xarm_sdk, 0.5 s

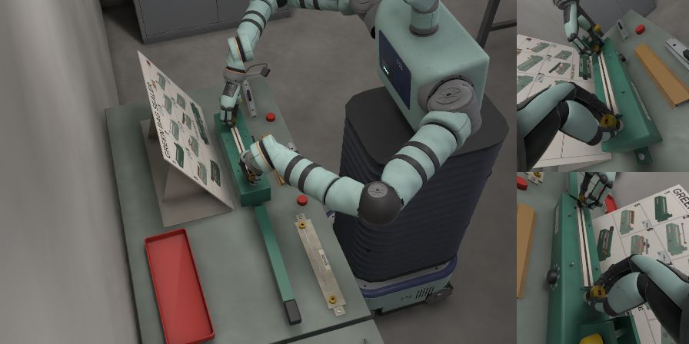R 518 -148 89, -1 -2 -100, 67 74 -2, 14, tips 13 26 105, 18 54 105, 3 52 106. L 520 76 89, 0 2 -100, -31 95 2, 14, tips 11 -25 105, 18 -52 106, 3 -51 105. Base. Camera 743 1011 1245, -16 -62 -76, -96 28 -3
right.set_servo_cartesian([518.2, -148.4, 89.1, -179.0, 0.3, 137.8])
right.set_gripper_position(148)
right.move_thumb(13.0, 26.2, 104.5)
right.move_index(17.9, 54.1, 105.1)
right.move_middle(3.1, 51.6, 105.5)
left.set_servo_cartesian([519.7, 75.8, 89.1, 178.8, 0.1, -161.8])
left.set_gripper_position(150)
left.move_thumb(11.3, -24.8, 104.5)
left.move_index(17.6, -52.2, 105.8)
left.move_middle(3.5, -51.1, 104.9)
base.move(0.0, 0.0, 0.0)

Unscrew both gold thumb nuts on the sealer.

right.set_servo_cartesian([518.5, -148.6, 90.6, -180.1, -0.3, 199.1])
right.set_gripper_position(0)
right.move_thumb(13.2, 36.3, 101.7)
right.move_index(17.6, 46.2, 102.6)
right.move_middle(3.7, 46.8, 104.4)
left.set_servo_cartesian([518.5, 75.7, 89.5, 179.3, 0.4, -100.5])
left.set_gripper_position(2)
left.move_thumb(13.7, -36.0, 101.6)
left.move_index(17.1, -43.0, 102.8)
left.move_middle(3.6, -47.3, 103.4)
base.move(-0.2, 0.1, 0.0)
